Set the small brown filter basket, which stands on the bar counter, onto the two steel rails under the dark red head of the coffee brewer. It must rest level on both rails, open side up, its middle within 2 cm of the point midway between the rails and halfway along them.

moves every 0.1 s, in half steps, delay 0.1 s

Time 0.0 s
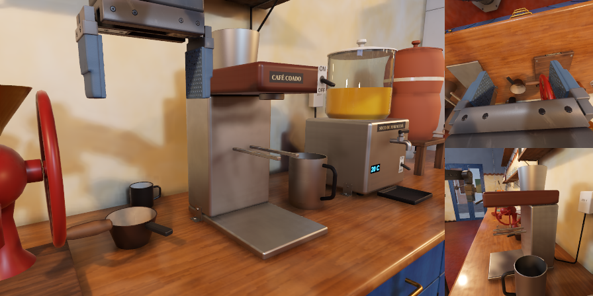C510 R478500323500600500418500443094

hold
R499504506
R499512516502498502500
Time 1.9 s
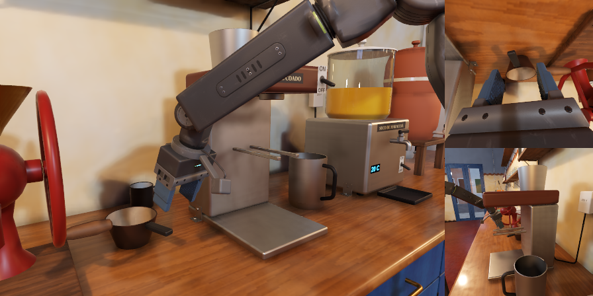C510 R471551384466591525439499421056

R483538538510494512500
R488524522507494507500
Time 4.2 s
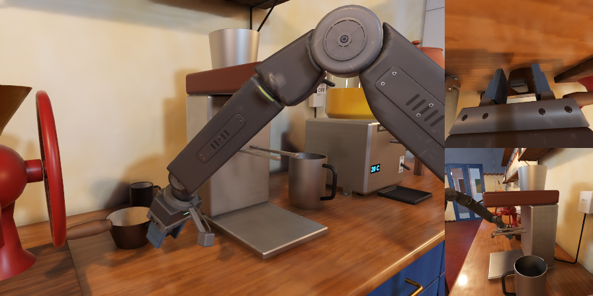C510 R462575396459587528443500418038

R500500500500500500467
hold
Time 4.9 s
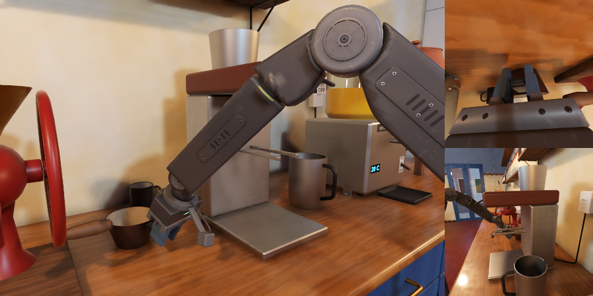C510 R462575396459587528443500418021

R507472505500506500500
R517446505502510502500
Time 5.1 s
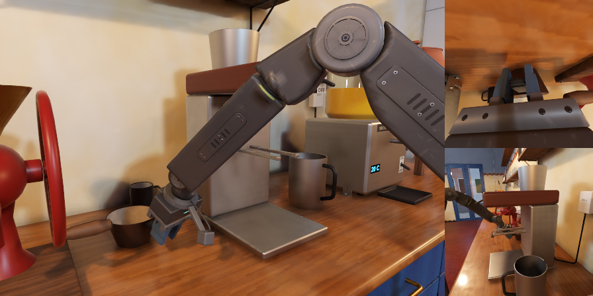C510 R462573396460587529442500419021

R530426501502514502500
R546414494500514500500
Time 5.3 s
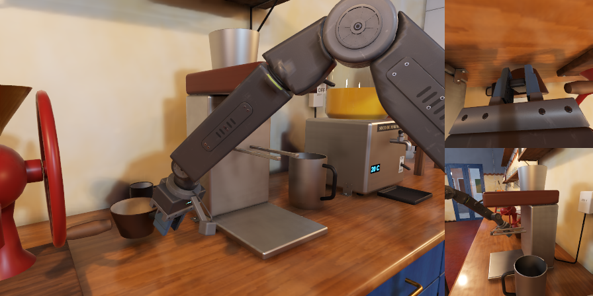C510 R465567396460586531439500421021

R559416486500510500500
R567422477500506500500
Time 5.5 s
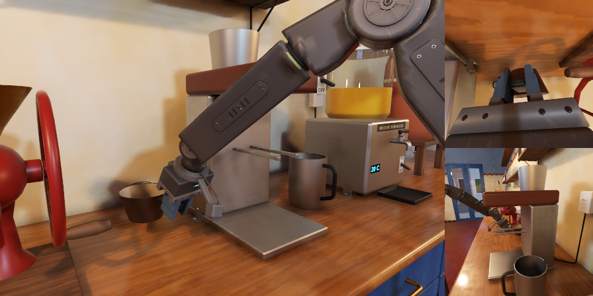C510 R468560396462587532436500424021

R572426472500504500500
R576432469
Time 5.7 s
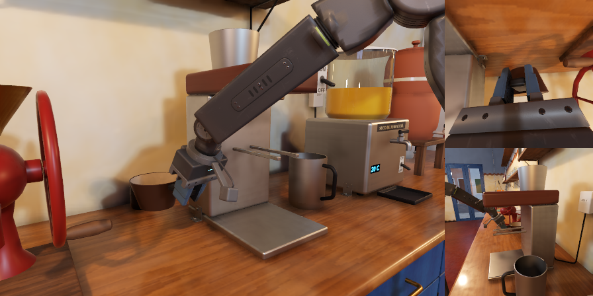C510 R477549393462586533433500425021

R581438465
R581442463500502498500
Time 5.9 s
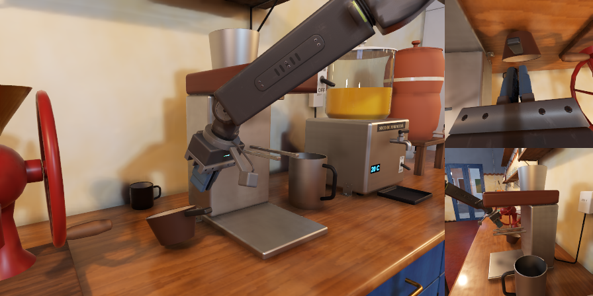C510 R486542389462586534433500426001

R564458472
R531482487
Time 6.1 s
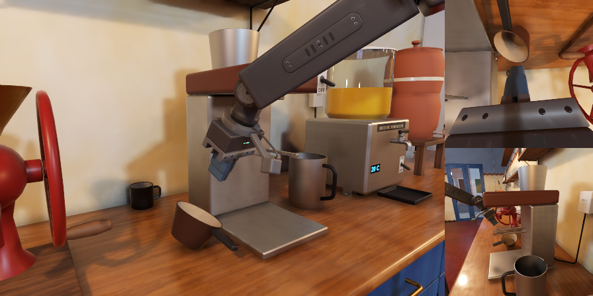C510 R494536385463586534432500426000

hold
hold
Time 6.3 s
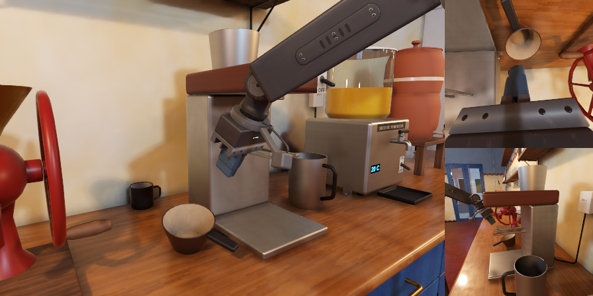C510 R496535385463586534432500426000

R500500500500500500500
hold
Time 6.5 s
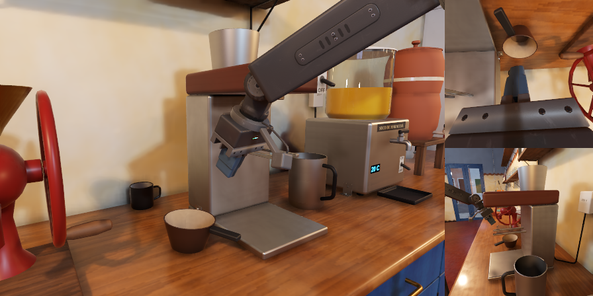C510 R496535385463587534432500426000

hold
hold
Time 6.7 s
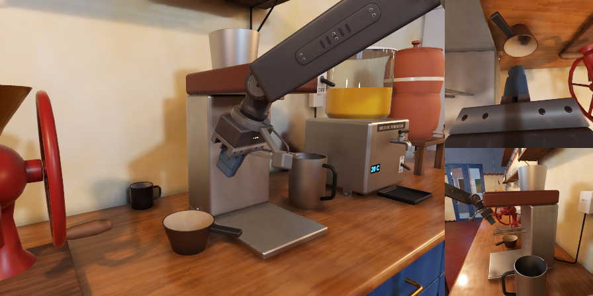C510 R497535385463586534432500426000

R502504500500498500540
R506512503498494502540
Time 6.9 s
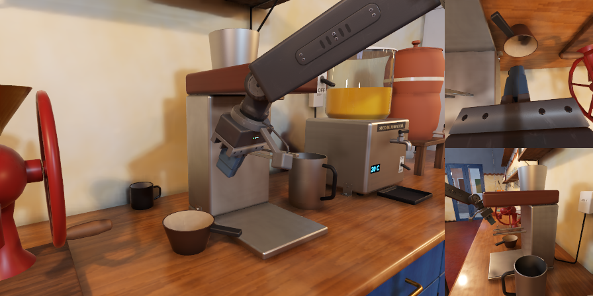C510 R497535385463586534432500426000

R511522504497488504540
R517532507497482504540
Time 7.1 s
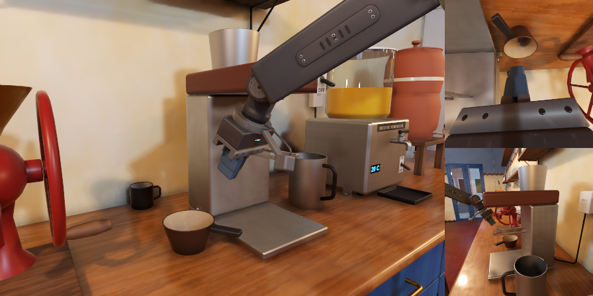C510 R497536385461586532435499424000

R521538508497480504540
R523542508497480506540
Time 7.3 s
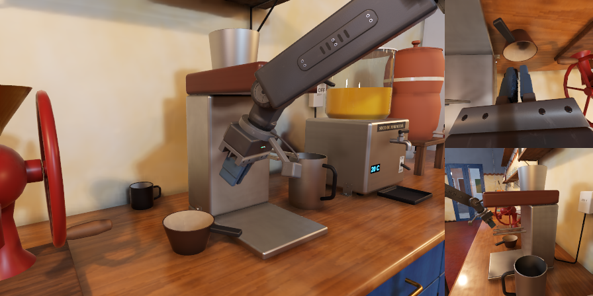C510 R499540386458586529440497420013

R523544508499482506539
R521546510501482504500
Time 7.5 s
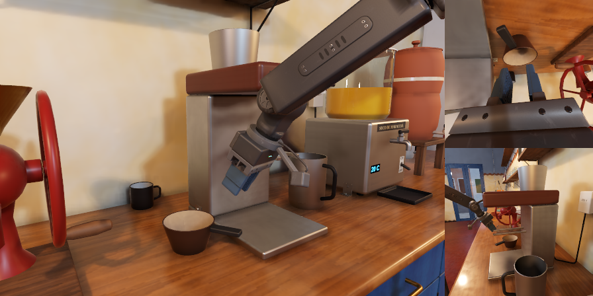C510 R502545387454585525446495416031

R518544511504484503500
R516542513508486503500
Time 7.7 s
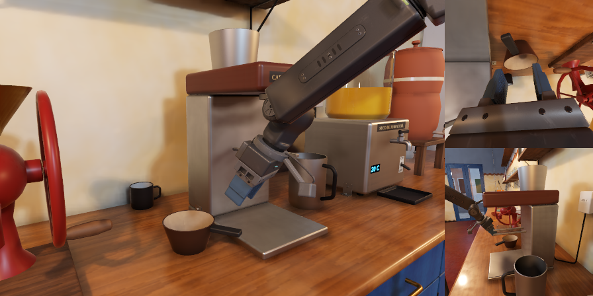C510 R504550388451584522451495413049

R512538510508488503500
R508530510508490501500
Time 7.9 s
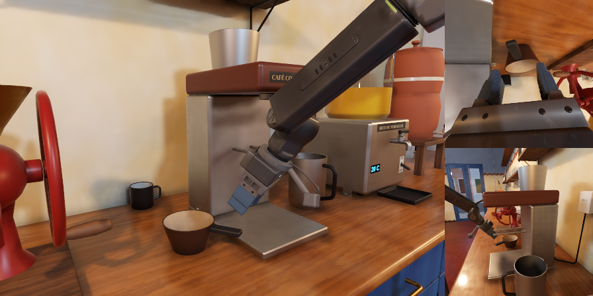C510 R506554389449583522455497411056

R503520509506494501500
R499512504504496501500
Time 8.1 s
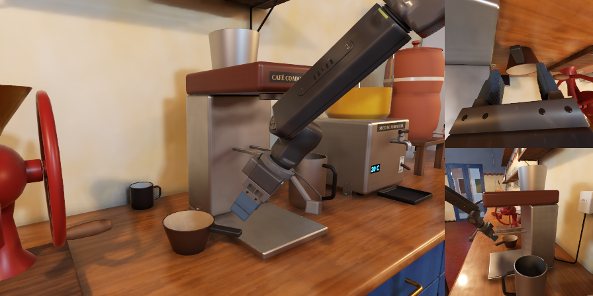C510 R506557390448582523458499409056

R500506502
hold
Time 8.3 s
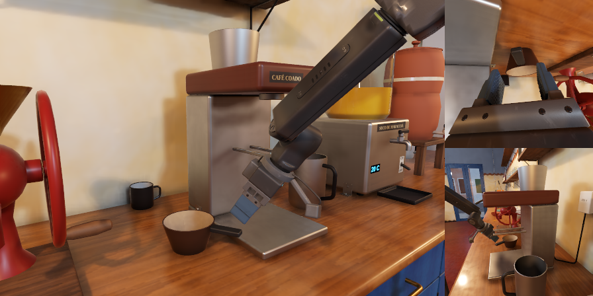C510 R506558390447582523459500409056

hold
hold
R493514503
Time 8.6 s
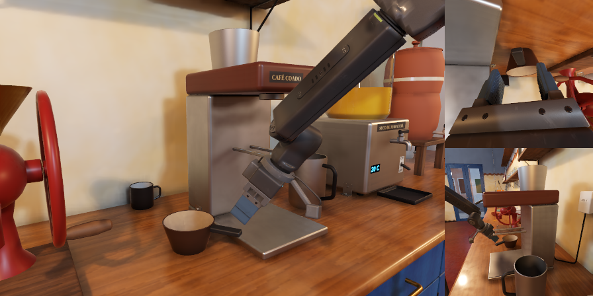C510 R506558390448582523459500409056

R485532507
R476548510
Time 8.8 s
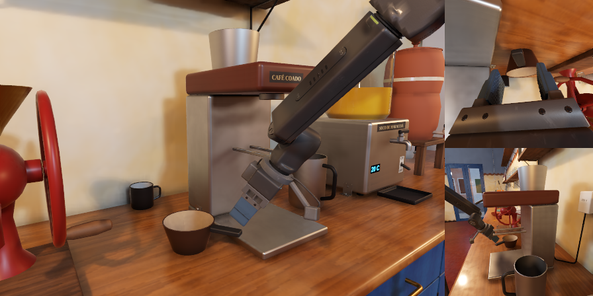C510 R506559391447582523459500409056

R472554511500498500486
R474552512
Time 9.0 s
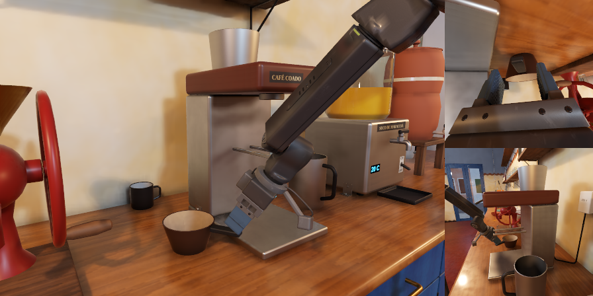C510 R503564392448582523459500409056

R478542510
R486530508
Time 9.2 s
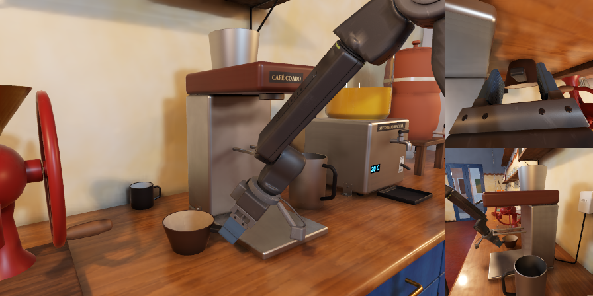C510 R500571393447582523460500408056

R491518503
R496508501
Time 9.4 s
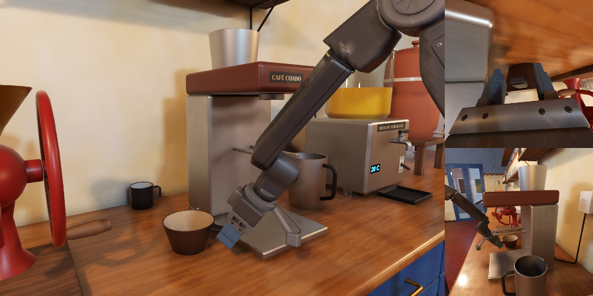C510 R498574394447582523460500408044

hold
hold
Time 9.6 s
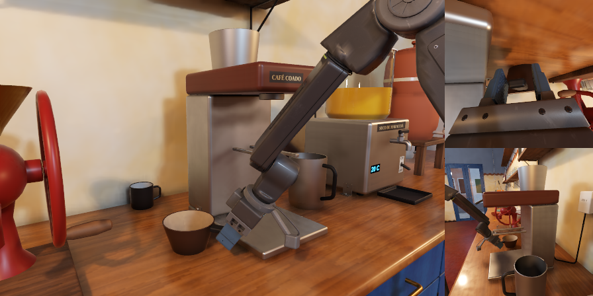C510 R498574394447582523460500408042

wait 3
R500500500500500500460
R500500500500500500460
R500500500500500500460
hold
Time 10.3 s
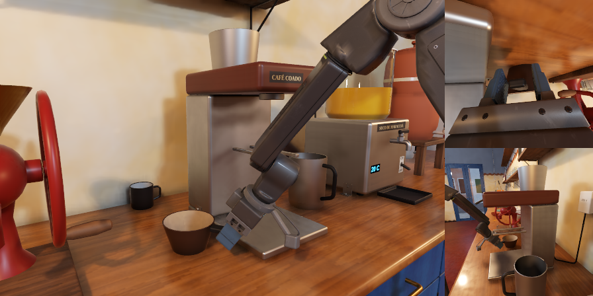C510 R498574394447582523460500408042

hold
R500500500500500500465
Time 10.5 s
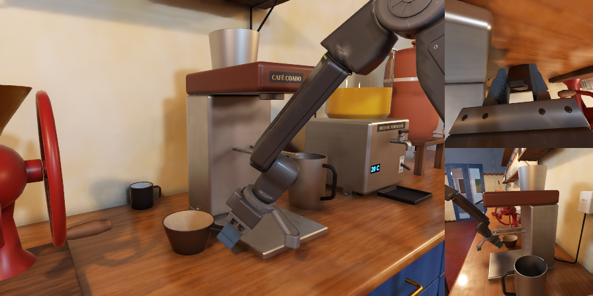C510 R498574394447582523460500408030

hold
hold
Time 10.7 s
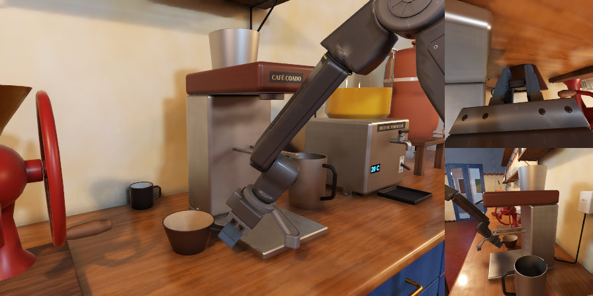C510 R498574394447582523460500408022

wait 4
R502486500500498500500
R504470499500496500500
